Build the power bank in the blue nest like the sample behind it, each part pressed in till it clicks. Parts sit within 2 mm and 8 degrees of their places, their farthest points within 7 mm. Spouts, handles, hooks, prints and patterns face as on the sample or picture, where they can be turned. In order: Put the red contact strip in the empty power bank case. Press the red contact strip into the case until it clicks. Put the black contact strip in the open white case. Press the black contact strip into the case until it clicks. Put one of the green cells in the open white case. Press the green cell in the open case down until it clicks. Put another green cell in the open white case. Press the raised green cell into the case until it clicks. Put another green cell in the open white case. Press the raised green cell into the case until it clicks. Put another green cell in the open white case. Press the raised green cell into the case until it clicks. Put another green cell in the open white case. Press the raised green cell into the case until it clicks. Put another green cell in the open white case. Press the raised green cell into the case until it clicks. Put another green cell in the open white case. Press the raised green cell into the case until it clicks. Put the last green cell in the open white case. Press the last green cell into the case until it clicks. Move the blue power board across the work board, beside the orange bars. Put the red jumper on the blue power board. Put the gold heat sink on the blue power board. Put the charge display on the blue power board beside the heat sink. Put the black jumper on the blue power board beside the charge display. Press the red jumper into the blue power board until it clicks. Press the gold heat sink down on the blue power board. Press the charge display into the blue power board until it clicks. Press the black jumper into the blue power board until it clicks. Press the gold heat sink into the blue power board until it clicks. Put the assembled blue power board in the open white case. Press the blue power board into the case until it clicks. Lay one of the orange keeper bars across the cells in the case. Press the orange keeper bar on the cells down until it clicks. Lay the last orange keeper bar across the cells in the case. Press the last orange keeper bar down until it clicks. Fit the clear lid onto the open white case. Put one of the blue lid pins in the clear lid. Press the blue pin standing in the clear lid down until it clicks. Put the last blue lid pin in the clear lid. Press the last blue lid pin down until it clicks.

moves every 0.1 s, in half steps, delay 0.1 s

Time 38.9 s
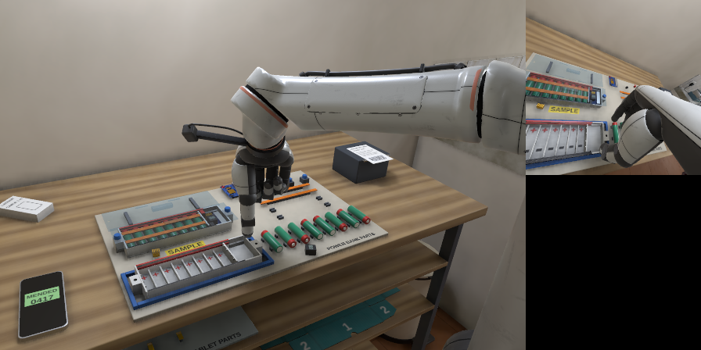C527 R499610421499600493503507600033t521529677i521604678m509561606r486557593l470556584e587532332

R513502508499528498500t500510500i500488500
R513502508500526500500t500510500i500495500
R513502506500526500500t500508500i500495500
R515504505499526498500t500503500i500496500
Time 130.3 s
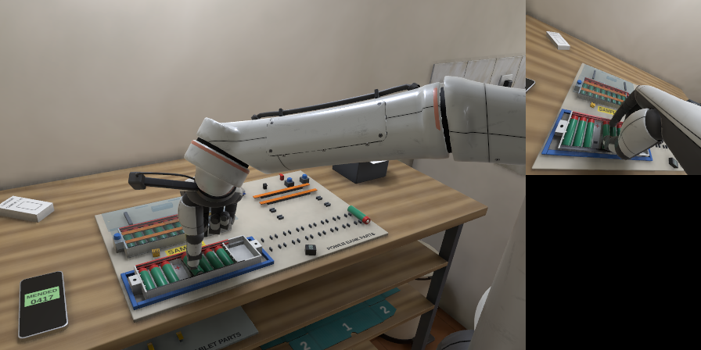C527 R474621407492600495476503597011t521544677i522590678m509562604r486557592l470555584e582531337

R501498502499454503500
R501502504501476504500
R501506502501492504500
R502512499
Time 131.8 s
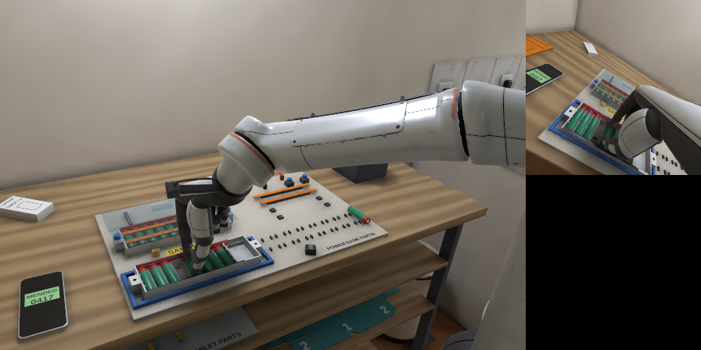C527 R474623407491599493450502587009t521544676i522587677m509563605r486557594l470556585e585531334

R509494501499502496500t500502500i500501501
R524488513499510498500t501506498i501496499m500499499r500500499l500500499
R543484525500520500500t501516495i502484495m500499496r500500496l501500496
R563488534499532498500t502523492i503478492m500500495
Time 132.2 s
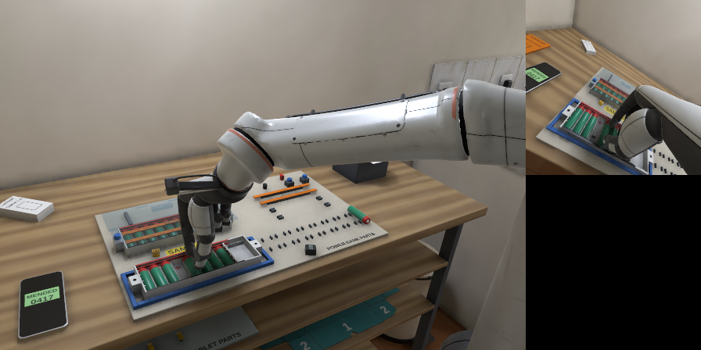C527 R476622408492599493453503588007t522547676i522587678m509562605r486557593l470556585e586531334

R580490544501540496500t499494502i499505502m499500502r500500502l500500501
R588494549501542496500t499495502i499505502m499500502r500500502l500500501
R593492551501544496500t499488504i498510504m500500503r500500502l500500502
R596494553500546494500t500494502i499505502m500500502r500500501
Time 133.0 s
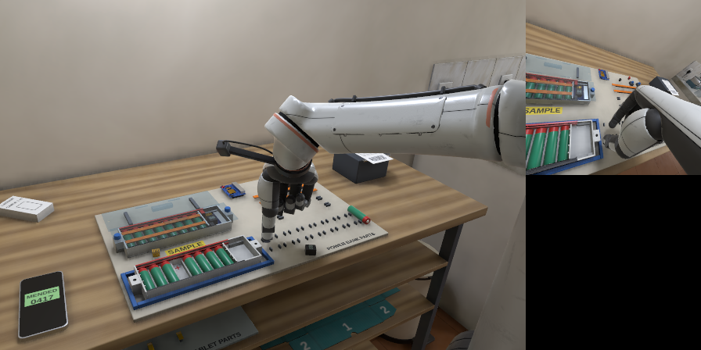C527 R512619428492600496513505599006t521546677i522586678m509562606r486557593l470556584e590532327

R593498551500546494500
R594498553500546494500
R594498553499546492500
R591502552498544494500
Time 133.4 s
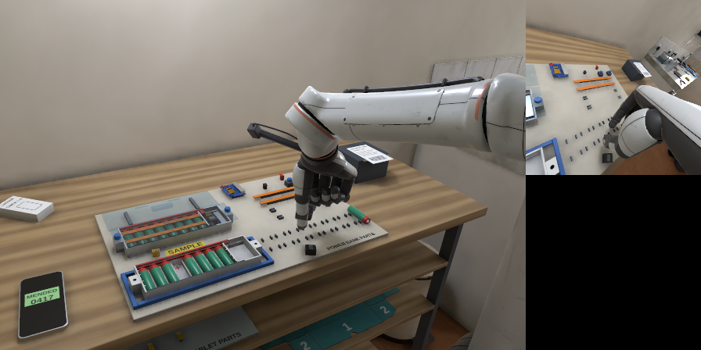C527 R535619441493600497550506587006t521546677i522586678m509562606r486557593l470556584e585531329

R591502552498544494500
R591502552498546494500
R589504551498544494500
R577508542499538496500
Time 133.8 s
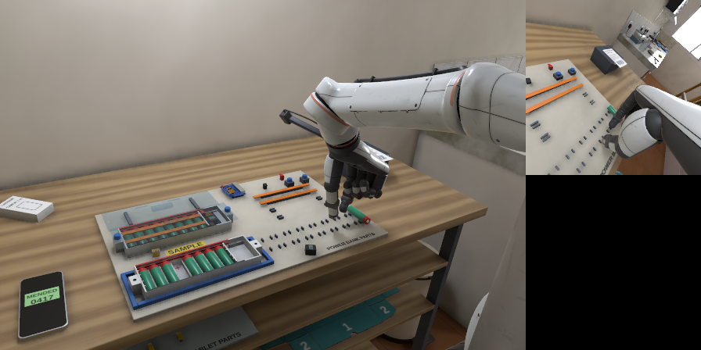C527 R552619451494600497573507568006t521546677i522586678m509562606r486557593l470556584e580531336

R561510533499530496500
R537512521501518496500
R519512510501510496500
R508506504501504497500
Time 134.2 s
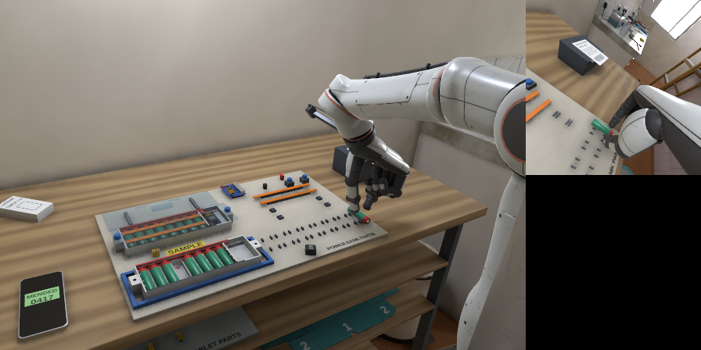C527 R565621458494600496586507550006t521546677i522586678m509562606r486557593l470556584e576531344

hold
hold
hold
hold
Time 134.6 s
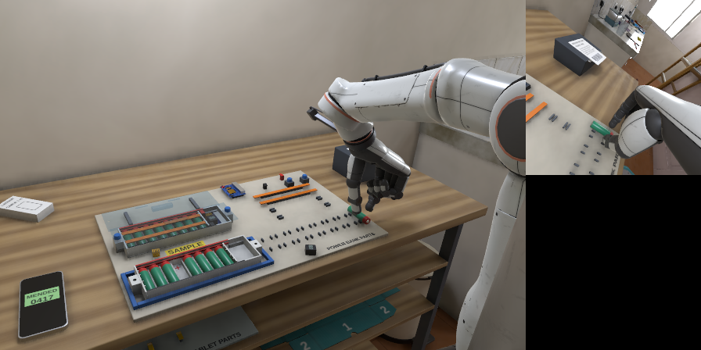C527 R566622458495600497587506549006t521546677i522586678m509562606r486557593l470556584e576531345

R498502505
R495506510
R493506511
R493508509
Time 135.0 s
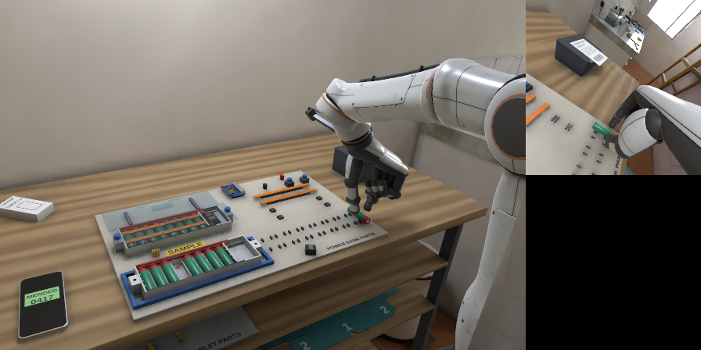C527 R565623460495600497587506549006t521546677i522586678m509562606r486557593l470556584e575531347

R496514506
R500518500
R501516497
R502512499
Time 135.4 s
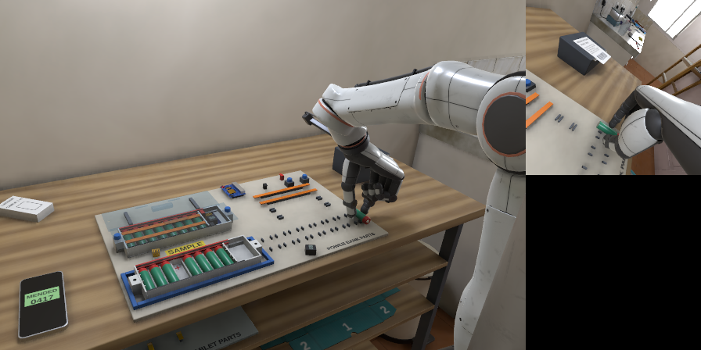C527 R564627461495600497587506549007t521546677i522586678m509562606r486557593l470556584e574532349

hold
hold
Rt500504500i500499500
Rt500506500
Rt500506500
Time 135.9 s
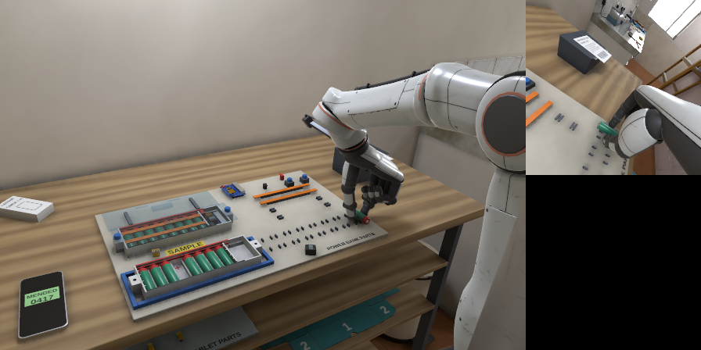C527 R564627461495600497587506549006t521547677i522586678m509562606r486557593l470556584e574532349

Rt500501500
Rt500503499i501494499m500500499
Rt500507497i501491497m500500496r499500496l500501497
Rt501510497i502489497m500499495l501501496
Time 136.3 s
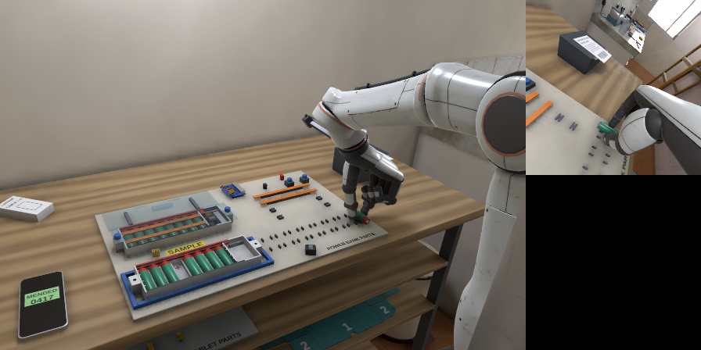C527 R564627461495600497587506549002t521550677i522586679m509562606r486557593l470556584e574532349

Rm500500495r500500496
Rm500500495r500500496l501501497
Rm500500496r500501496l501501497
Rm500500496r500501496l500501497
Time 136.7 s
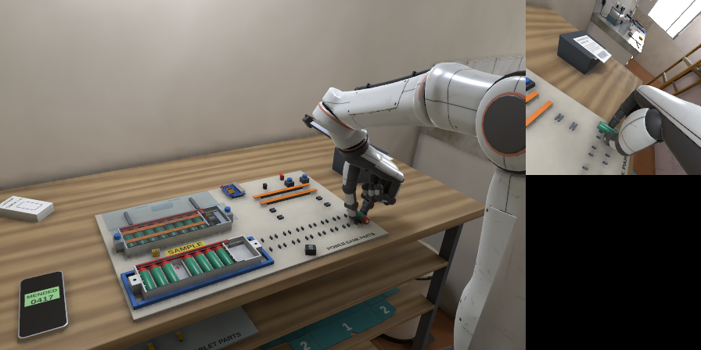C527 R564628461495600497587506549001t522551677i523584678m509562598r486557587l470557579e574532349

Rm500500496r500501496l500501497
Rm500500496r500501496l500501497
R499500498m500500496r500501496l500501497
Rm500500496l500501497
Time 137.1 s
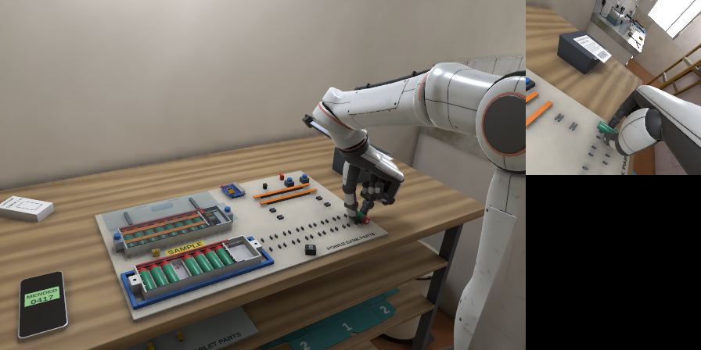C527 R564628461495600497587506549001t522551677i523584678m509562594r486558583l469558575e574532349

Rm500501497r499502498
hold
hold
R499496498
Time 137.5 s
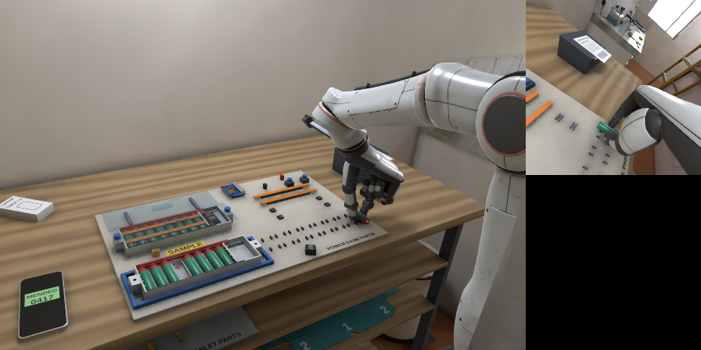C527 R564628461495600497587506549001t522551676i523585678m509563590r486560580l469559572e574532349

R499488498
R500480500
R502476499
R502474499
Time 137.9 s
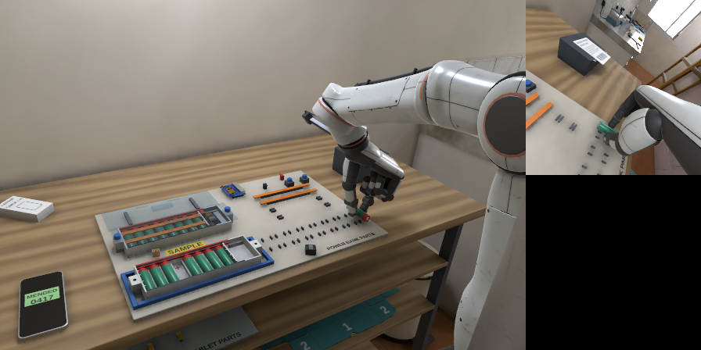C527 R564625461495600497587506549001t522551677i523584678m509563590r485560580l469559572e575531349

R499474496500498500500
R486480490500486500500
R470488483500472500500
R454492472499456498500
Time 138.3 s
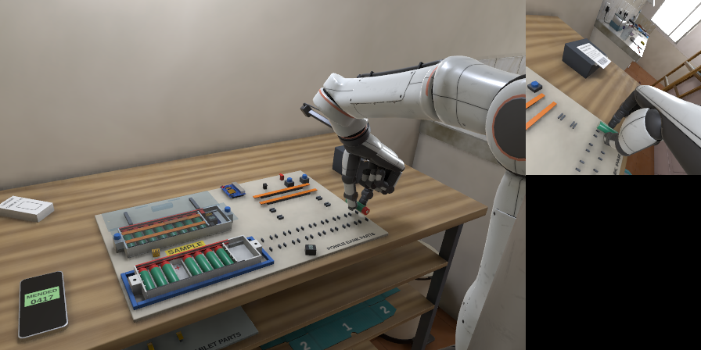C527 R561620459496600496581506558001t522551677i523584678m509563590r485560580l469559572e576531344

R440492464499444498500
R434490458499438498500
R431492457499434498500
R429492456500432500500
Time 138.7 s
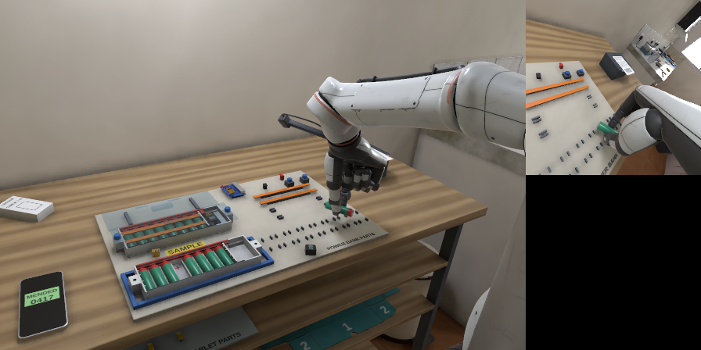C527 R549619452500600494553505585001t522551677i523584678m509563590r485560580l469559572e580531336

R428492454500432500500
R431492455500432500500
R429494456501432502500
R429492456501432502500
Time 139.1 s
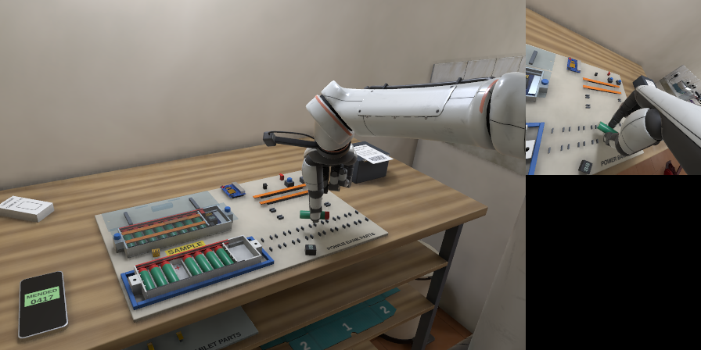C527 R533618442506600496504504600001t522551677i523584678m509563590r485560580l469559572e586532326

R429492456501432502500
R431494457501434502500
R431496455501432502500
R429494456501432502500
